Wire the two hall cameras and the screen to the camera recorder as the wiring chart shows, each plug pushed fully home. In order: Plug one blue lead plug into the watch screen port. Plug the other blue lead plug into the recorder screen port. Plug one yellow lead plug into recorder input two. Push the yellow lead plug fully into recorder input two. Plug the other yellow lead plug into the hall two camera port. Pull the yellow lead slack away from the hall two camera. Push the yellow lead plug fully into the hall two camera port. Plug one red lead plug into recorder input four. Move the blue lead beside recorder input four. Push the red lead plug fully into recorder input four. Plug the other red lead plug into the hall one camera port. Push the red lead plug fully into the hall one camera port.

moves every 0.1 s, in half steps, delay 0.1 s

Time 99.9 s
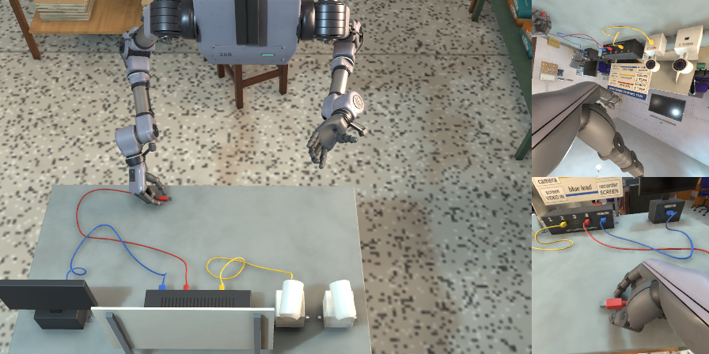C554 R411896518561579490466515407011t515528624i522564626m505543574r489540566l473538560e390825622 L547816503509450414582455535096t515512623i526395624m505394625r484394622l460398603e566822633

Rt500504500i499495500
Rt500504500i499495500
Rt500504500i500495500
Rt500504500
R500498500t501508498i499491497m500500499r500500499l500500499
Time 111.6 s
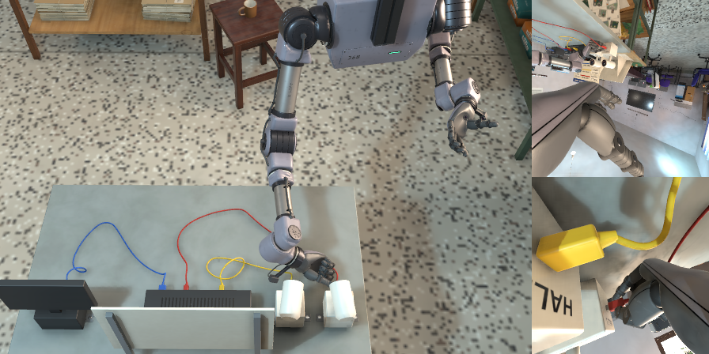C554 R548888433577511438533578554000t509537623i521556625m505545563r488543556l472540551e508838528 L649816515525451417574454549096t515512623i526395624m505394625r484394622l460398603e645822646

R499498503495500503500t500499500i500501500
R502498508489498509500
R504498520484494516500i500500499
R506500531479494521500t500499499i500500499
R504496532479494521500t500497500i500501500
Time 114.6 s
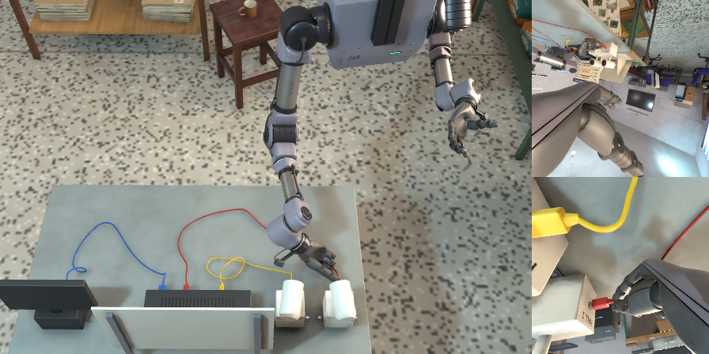C554 R549887440578514439515591540000t515543625i521558626m505543571r489540563l473538558e510844541 L649816514525450417574455549096t515512623i526395624m505394625r484394622l460398603e645822646

R499500498i499490497m500500497l500500498
Rt500510497m500500497r500501497l500500498
R500498496m500500497l500501498
R500496491m500501498
R500494484i499490496m500501500
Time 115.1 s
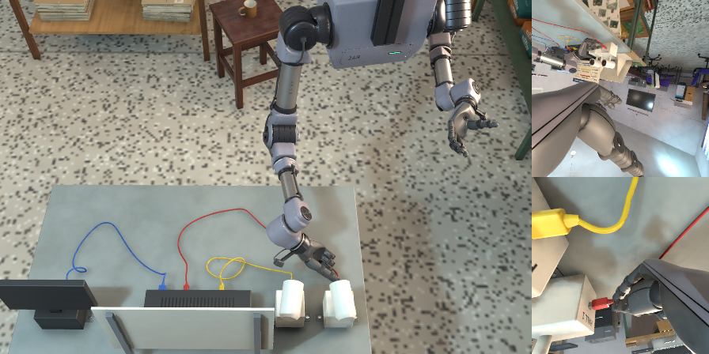C554 R548887440578514439515591540000t515543625i521558626m505543567r488541559l473538554e509844541 L649816515525450417574454549096t515512623i526395624m505394625r484394622l460398603e645822646

R500492479m500500501r500500501
R502488474
R502488471t501511496i499487496
R502488467t501512496i499486496
R504488466t503512496i499484495m500500499r500500499
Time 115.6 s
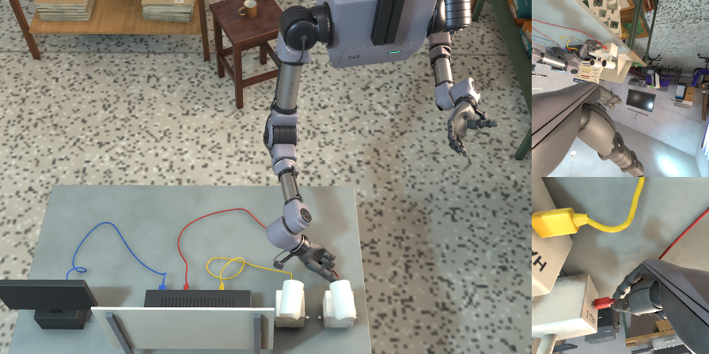C554 R548886438579515440515590541000t514545625i522560627m505544567r488541559l473539554e510843538 L649816515525451417574454549096t515512623i526395624m505394625r484394622l460398603e645822646

R503488469t504512496i499482494l500501499
R502488471t505512496i499480493m500501498r500501498
Rt505513495i498479492m500500498l500501498
Ri498478492m500500497r500501498
hold
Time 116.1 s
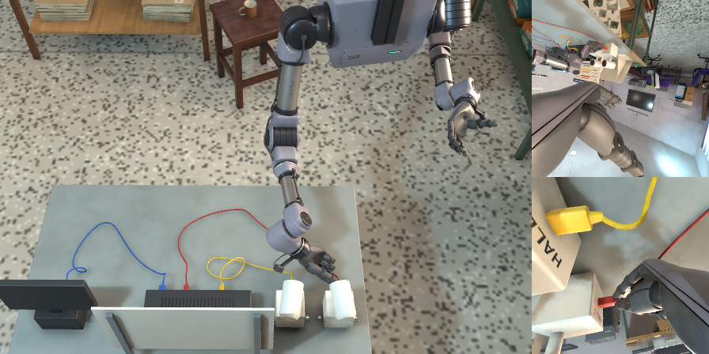C554 R548886436579515440515590542000t510549623i522562627m505545566r488542558l472540553e510841535 L649816515525451417574454549096t515512623i526395624m505394625r484394622l460398603e645822646

Rl500501499
Rt506511496i498478492m500500498
R501494481t506503498i499485494m500499500r500499502l500499501
R500498488t504488501i500496497m500498504r500498506l500499504
R500502491t502478501i500505498m500498508r500498507l501497506
R498504497t506478501i501507499m500499508r500498507l500498507
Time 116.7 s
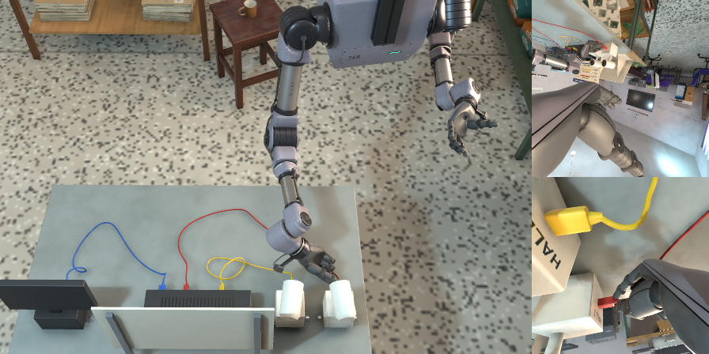C554 R548886436578514440515590541000t512543623i522561626m505544567r488541560l473539554e510842536 L650816515525451417574454549096t515512623i526395624m505394625r484394622l460398603e645822646

R497504504t503482500i501507499m500500506l500499504
R499504510t502493500i500504500r500500503l500500502
R498502517t500499500i500501500m500500501l500500501
R496500521i500499501
R486500524
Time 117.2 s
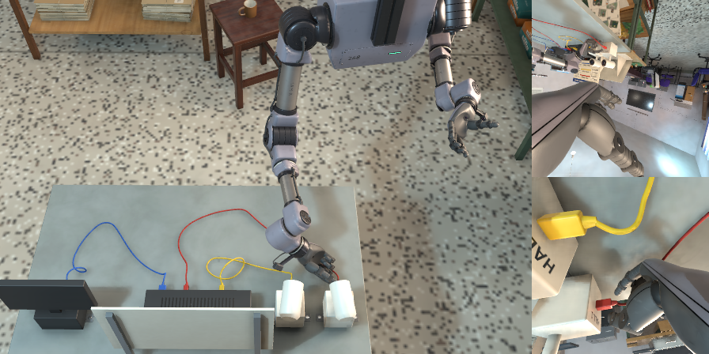C554 R548887438578514439515591540017t515524624i522569625m505543574r489540566l473537559e509843538 L649816514525450417574455549096t515512623i526395624m505394625r484394622l460398603e645822646

R477500524i500499500
R466498521
R457494522
R454478524
R457460529
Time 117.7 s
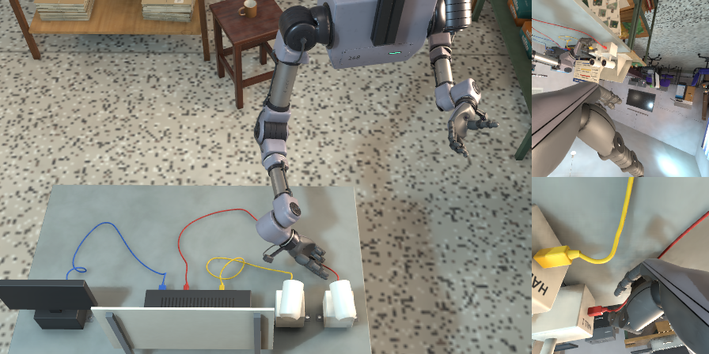C554 R540886444578514439515591540015t515525624i522568625m505543574r489540566l473537560e502843545 L650816514525450417574454549096t515512623i526395624m505394625r484394622l460398603e645822646

R467440535498496501500
R478424542497492502500
R489424550494482506500
R496432555490474508500
R500442550490472508500
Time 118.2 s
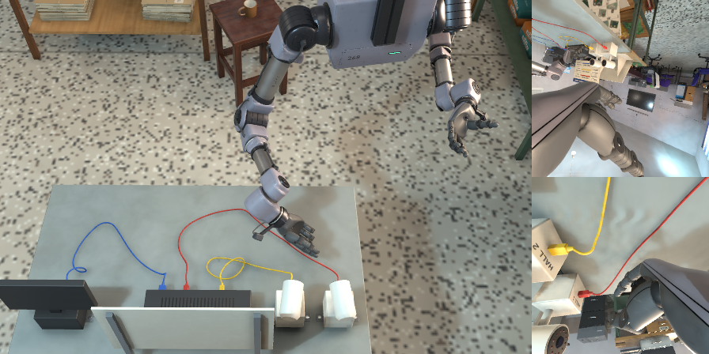C554 R533869455582515445508592538015t515525624i522568625m505543574r489540566l473537560e486840554 L649816514525450417574454549096t515512623i526395624m505394625r484394622l460398603e645822646

R500454541492476507500
R501468527496482505500
R503480517497490502500
R500490509498494501500
hold
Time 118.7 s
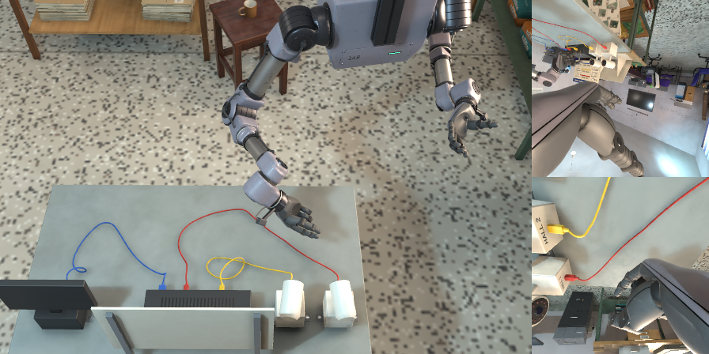C554 R534860464589517458498594534015t515525624i522568625m505543574r489540566l473537560e477836557 L649816514525450417574455549096t515512623i526395624m505394625r484394622l460398603e645822646

hold
hold
hold
hold
hold
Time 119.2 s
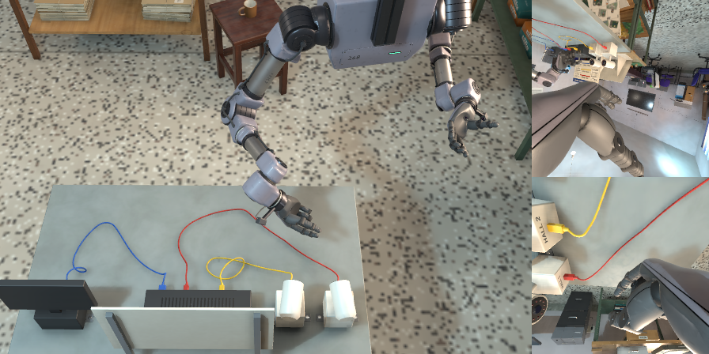C554 R534860464590517459498594533015t515525624i522568625m505543574r489540566l473537560e476836557 L649816514525450417574455549096t515512623i526395624m505394625r484394622l460398603e645822646

hold
hold
hold
hold
hold
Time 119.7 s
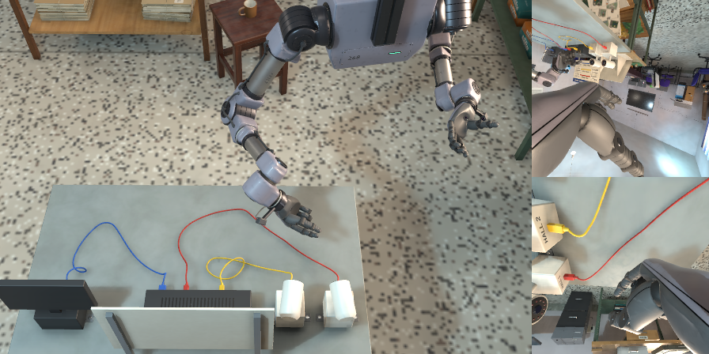C554 R534860464590517459498594533015t515525624i522568625m505543574r489540566l473537560e476836557 L649816514525450417574455549096t515512623i526395624m505394625r484394622l460398603e645822646

done
